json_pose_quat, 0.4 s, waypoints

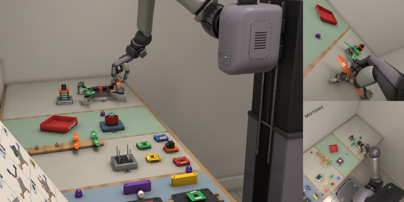R 372 -430 91, 0 0 -100, 97 -25 0, 8, tips 13 28 104, 20 49 105, 5 48 105, -9 36 47. Base. Camera 725 1150 523, -28 -91 -31, -96 30 -1
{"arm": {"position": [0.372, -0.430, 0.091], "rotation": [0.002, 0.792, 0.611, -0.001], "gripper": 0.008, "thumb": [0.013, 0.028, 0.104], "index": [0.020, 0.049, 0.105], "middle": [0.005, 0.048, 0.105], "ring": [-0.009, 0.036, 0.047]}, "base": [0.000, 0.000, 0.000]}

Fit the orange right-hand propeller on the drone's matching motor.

{"arm": {"position": [0.371, -0.429, 0.085], "gripper": 0.000, "thumb": [0.014, 0.036, 0.102], "index": [0.019, 0.043, 0.103], "middle": [0.005, 0.045, 0.103], "ring": [-0.009, 0.037, 0.047]}}
